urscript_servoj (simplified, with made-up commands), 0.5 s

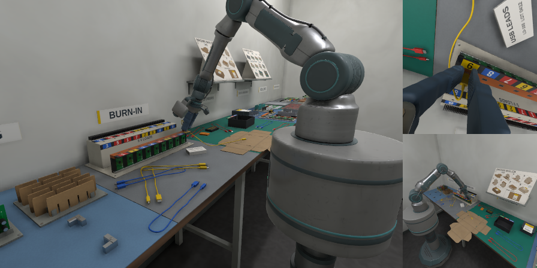R joints 18 48 97 39 17 -61, 675 -162 902, 40 7 -92, -13 99 2, 14. Torso joints 244. Base. Camera -16 713 1177, 54 -80 -27, -83 -56 0
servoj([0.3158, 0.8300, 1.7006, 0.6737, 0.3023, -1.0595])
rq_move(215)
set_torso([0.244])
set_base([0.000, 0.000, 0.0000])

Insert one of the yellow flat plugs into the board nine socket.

servoj([0.3126, 0.8630, 1.6799, 0.6408, 0.3047, -1.0268])
rq_move(255)
set_base([0.000, 0.000, 0.0005])
